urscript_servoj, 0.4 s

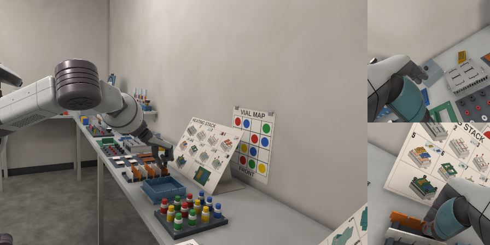R joints -17 135 42 109 59 -54 93, 834 -260 49, 13 -1 -99, 95 -27 13, 0, tips 21 47 153, 25 66 156, 8 54 93. L joints 125 62 -53 110 75 -97 41, 716 339 287, 0 0 -100, -100 0 0, 119, tips 22 14 152, 30 -130 154, 6 -130 154. Torso joints 284. Base. Camera 268 -1270 458, 55 82 -16, 84 -55 5
servoj([-0.3010, 2.3609, 0.7395, 1.9074, 1.0217, -0.9372, 1.6270]) # right
rq_move(255) # right
set_thumb([0.021, 0.047, 0.153]) # right
set_index([0.025, 0.066, 0.156]) # right
set_middle([0.008, 0.054, 0.093]) # right
servoj([2.1851, 1.0889, -0.9337, 1.9170, 1.3107, -1.6997, 0.7161]) # left
rq_move(0) # left
set_thumb([0.022, 0.014, 0.152]) # left
set_index([0.030, -0.130, 0.154]) # left
set_middle([0.006, -0.130, 0.154]) # left
set_torso([0.284])
set_base([0.000, 0.000, 0.0000])

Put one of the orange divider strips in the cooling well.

servoj([-0.2370, 2.3275, 0.7342, 1.9132, 1.0845, -0.9438, 1.5520]) # right
set_thumb([0.023, 0.060, 0.149]) # right
set_index([0.027, 0.055, 0.151]) # right
set_middle([0.008, 0.054, 0.088]) # right
servoj([2.1860, 1.0881, -0.9337, 1.9181, 1.3105, -1.7010, 0.7175]) # left
set_base([0.000, 0.000, -0.0001])
